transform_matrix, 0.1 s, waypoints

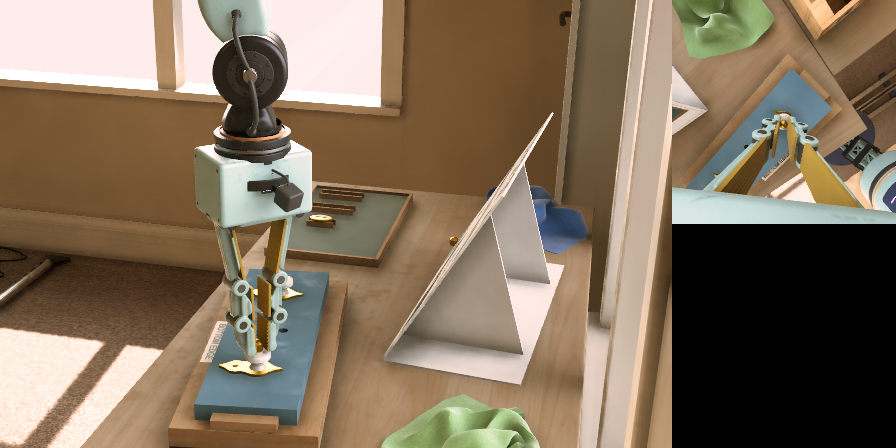R 583 -24 104, 0 0 -100, -92 -40 0, 14. Base. Camera 557 -1182 705, 10 92 -37, 99 -10 1
matrix: 0.403 -0.915 0.000 0.583 -0.915 -0.403 0.001 -0.024 -0.001 0.000 -1.000 0.104; gripper: 0.014
base: 0.000 0.000 0.000

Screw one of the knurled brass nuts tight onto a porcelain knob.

matrix: -0.234 -0.972 0.000 0.583 -0.972 0.234 0.001 -0.024 -0.001 0.000 -1.000 0.104; gripper: 0.000
base: 0.000 0.000 -0.001
